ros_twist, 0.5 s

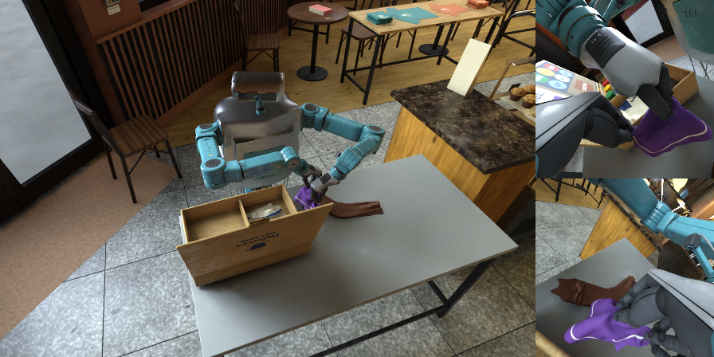R 411 122 187, 0 0 -100, -1 100 0, 0, tips 15 38 125, 20 51 126, 5 51 126. L 489 123 187, 0 0 -100, -2 100 0, 0, tips 11 -42 124, 21 -48 125, 4 -49 125. Base. Camera 1252 -325 1162, -68 21 -70, 31 95 -2

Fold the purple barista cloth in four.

right_twist: {linear: {x: 0.005, y: -0.101, z: -0.035}, angular: {x: 0.00, y: 0.00, z: 0.00}}
right_gripper: {position: 0.000}
right_thumb: {thumb_x: 0.000, thumb_y: 0.000, thumb_z: 0.000}
right_index: {index_x: 0.000, index_y: 0.000, index_z: 0.000}
right_middle: {middle_x: 0.000, middle_y: 0.000, middle_z: 0.000}
left_twist: {linear: {x: 0.004, y: -0.101, z: -0.034}, angular: {x: 0.00, y: 0.00, z: 0.00}}
left_gripper: {position: 0.000}
left_thumb: {thumb_x: 0.000, thumb_y: 0.000, thumb_z: 0.000}
left_index: {index_x: 0.000, index_y: 0.000, index_z: 0.000}
left_middle: {middle_x: 0.000, middle_y: 0.000, middle_z: 0.000}
cmd_vel: {linear: {x: 0.000, y: 0.000}, angular: {z: 0.000}}
